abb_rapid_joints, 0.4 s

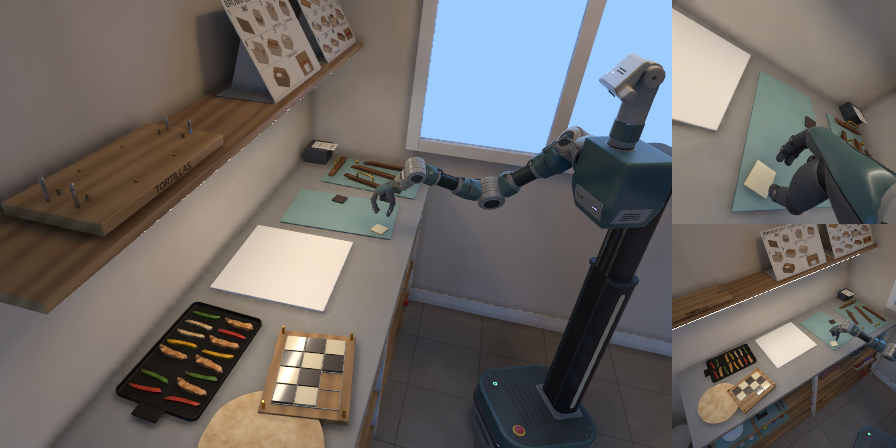R joints 30 28 -7 86 4 -87 44, 619 -371 99, 0 1 -100, 72 -70 0, 33, tips 15 22 125, 23 69 126, 6 72 126, -10 40 66, -21 39 60. Torso joints 795. Base. Camera 1030 1125 1009, -13 -83 -53, -99 13 3
MoveAbsJ [30.4,28.2,-7.4,85.9,3.8,-87.1,44.2], vmax, fine, tool0;
g_MoveTo 33.0;
Set_thumb [15.4,22.4,124.6];
Set_index [23.3,68.8,126.0];
Set_middle [6.3,72.0,125.5];
Set_ring [-9.7,40.1,65.8];
Set_little [-21.5,38.6,59.6];
Set_torso [794.8];
Set_base [0.0,0.0,0.0];

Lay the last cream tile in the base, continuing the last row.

MoveAbsJ [28.7,26.8,-7.7,80.8,1.6,-81.0,46.5], vmax, fine, tool0;
g_MoveTo 62.1;
Set_thumb [15.4,8.2,124.6];
Set_index [23.6,85.7,125.2];
Set_middle [6.3,85.2,125.5];
Set_ring [-9.8,40.1,66.0];
Set_little [-20.6,38.5,60.1];
Set_base [0.1,0.0,0.0];
